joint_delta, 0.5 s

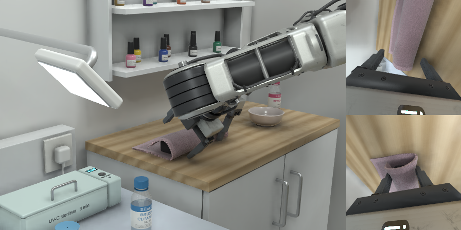R joints 76 37 -99 99 -119 62 -15, 492 -125 846, 30 10 -95, -95 12 -29, 61. L joints 65 34 -95 111 -160 64 -6, 489 49 875, 67 -22 -71, -71 9 -70, 98. Torso joints 435. Base. Camera -122 1128 1274, 49 -83 -27, -86 -51 2

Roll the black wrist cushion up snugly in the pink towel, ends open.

R514474518416645535400494 L503495502485507491494500 B500500500
